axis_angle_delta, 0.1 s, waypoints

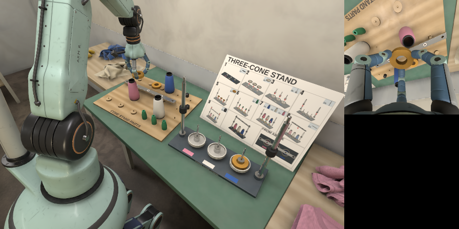R 436 179 940, 0 1 -100, 86 51 1, 49, tips 0 -33 146, 27 16 146, -29 17 146. Base. Camera -157 -409 1397, 62 42 -66, 55 -84 -1

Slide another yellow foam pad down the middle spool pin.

position: 0.5 -3.1 -0.3; rotation: -0.55 -0.06 0.83 1.4; gripper: 3.5; thumb: 0.0 1.0 -0.4; index: -1.2 -0.7 -0.4; middle: 1.3 -0.8 -0.5
base: 0.0 0.0 0.0
